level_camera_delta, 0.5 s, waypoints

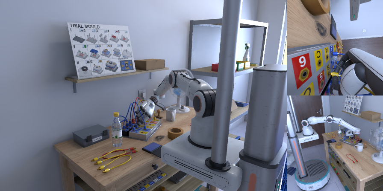R -50 582 1440, -71 70 -5, 1 -6 -100, 0, tips 22 51 153, 26 80 157, 9 64 89, -15 60 80, -31 60 72. Base. Camera 641, 0 25 97, 100 0 0

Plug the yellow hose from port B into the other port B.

R508518504498500499500t507529484i507471480m500500500r500500500l501500500 B500500500
